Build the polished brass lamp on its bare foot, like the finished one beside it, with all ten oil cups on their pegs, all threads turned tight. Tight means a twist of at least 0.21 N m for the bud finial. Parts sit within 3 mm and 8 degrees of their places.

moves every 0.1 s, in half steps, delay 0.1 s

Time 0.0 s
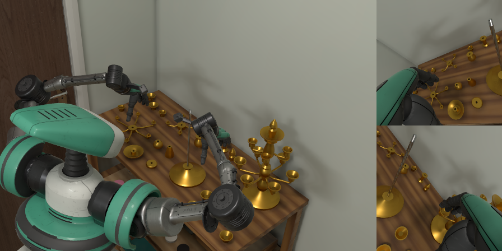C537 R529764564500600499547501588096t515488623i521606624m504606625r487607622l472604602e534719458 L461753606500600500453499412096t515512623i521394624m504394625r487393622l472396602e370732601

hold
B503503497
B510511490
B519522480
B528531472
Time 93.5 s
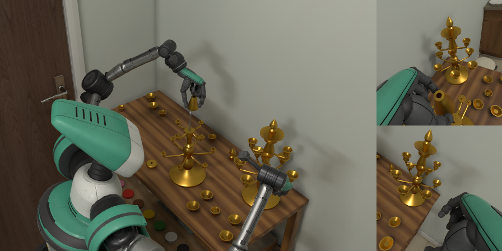C537 R567756506481597517565500576038t515511625i515583625m506544574r490540566l479539560e520760426 L512746608497592462400495496020t518478625i515431626m507455563r490457556l478458551e419746638

L489498493t502463486
L491500493
L496506496
L500508498
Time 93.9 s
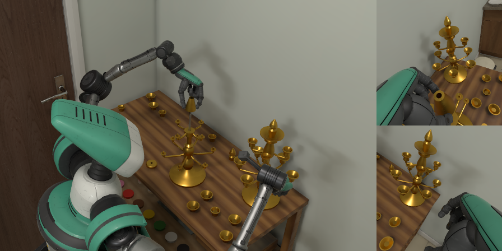C537 R567756506481597517565500576038t515511625i515583625m506544574r490540566l479539560e520760426 L510746607497592462400495496020t518478624i515431626m507455563r490457556l478458551e418747638

L500510500
L500510500
L498510500
L498508500
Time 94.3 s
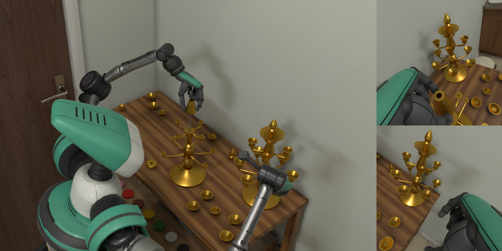C537 R567756506481597517565500576038t515511625i515583625m506544574r490540566l479539560e520760426 L510749607497592462400495496020t517478624i515431626m507455563r490457556l478458551e417748638

L500510500
L500510500
L498510500
L498508500
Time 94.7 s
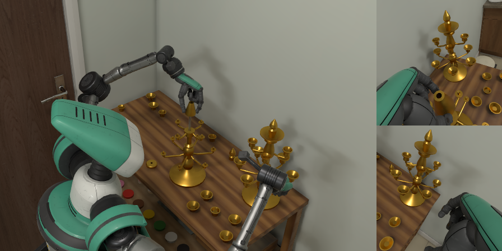C537 R567756506481597517565500576038t515511625i515583625m506544574r490540566l479539560e520760426 L510751607497592462400495496020t517478624i515431626m507455563r490457556l478458551e416749639

L500506500
Lt502463486i506536484
hold
hold
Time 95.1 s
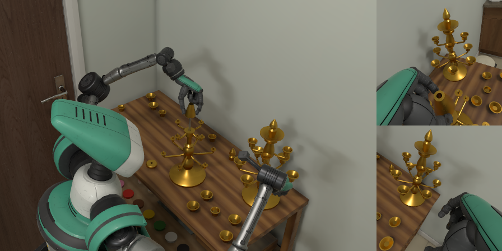C537 R567756506481597517565500576038t515511625i515583625m506544574r490540566l479539560e520760426 L510753607497592462400495496020t517478625i515431625m507455563r490457556l478458551e416750639

L500512500
L500530500
L500552500e480518504
L500562500e480520504
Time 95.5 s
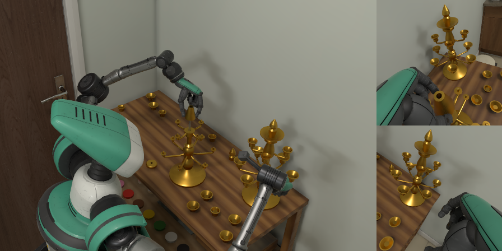C537 R567756506481597517565500576038t515511625i515583625m506544574r490540566l479539560e520760426 L510757607497592462400495496020t517479625i514431625m507455563r490457556l478458551e415752639

L500562500t501463486e482522505
L500552500e484516503
L500536500502500500500
L500524500t502471491i505528490
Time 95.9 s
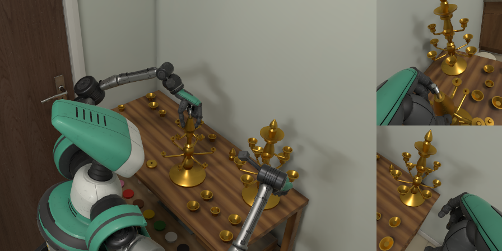C537 R567756506481597517565500576038t515511625i515583625m506544574r490540566l479539560e521760426 L510769607497592462400495496020t515479624i514431625m507455563r490457556l478458551e411756640

Lt501490498i502510498
Lt501500500i500499500
Lt500501500i499499500
Lt500501500i499498500
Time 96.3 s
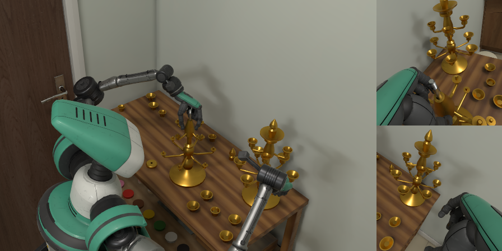C537 R567756506481597517565500576038t515511625i515583625m506544574r490540566l479539560e521760426 L510771607497593462400495496023t516481625i515430626m507455563r490457556l478458551e410756640

L500500500t500501500i500498500
Lt500504500i500495500m500500502r500501501l500501501
Lt499508500i500491500m500501506r500501502l500500503
Lt499506500m500502507r500502506l500501503
